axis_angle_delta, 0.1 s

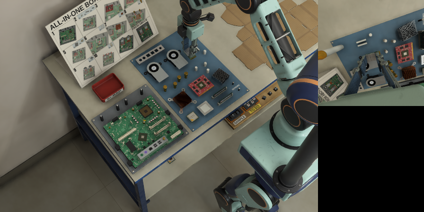R 573 -21 71, -1 0 -100, -100 5 1, 32. Base. Camera -184 678 1521, 38 -27 -88, -61 -80 -2

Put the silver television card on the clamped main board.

position: -1.4 3.6 1.7; rotation: -0.09 0.99 0.10 0.3; gripper: 2.4
base: 0.0 0.0 0.0
